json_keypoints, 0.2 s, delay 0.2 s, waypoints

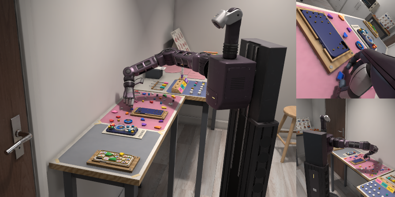R 411 -402 834, -1 0 -100, 17 99 0, 16, tips 14 19 90, 14 59 92, 6 36 62, -8 34 55, -18 33 50. Base. Camera 741 1242 1500, -24 -91 -34, -97 24 3
{"arm": {"points": [412.2, -402.5, 954.3, 408.5, -420.1, 834.3, 414.5, -384.9, 834.3], "thumb": [13.7, 19.4, 90.5], "index": [14.1, 59.1, 91.8], "middle": [5.6, 36.5, 62.1], "ring": [-8.3, 33.8, 54.9], "little": [-18.1, 33.0, 49.5]}, "base": [0.0, 0.0, 0.000]}

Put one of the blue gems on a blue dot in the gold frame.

{"arm": {"points": [411.7, -402.3, 950.7, 408.2, -418.6, 830.7, 413.9, -385.9, 830.7], "thumb": [13.7, 20.7, 90.5], "index": [14.1, 57.9, 91.8], "middle": [5.6, 36.6, 61.6], "ring": [-8.1, 33.8, 55.4], "little": [-17.9, 33.0, 49.1]}, "base": [0.2, 0.3, 0.000]}
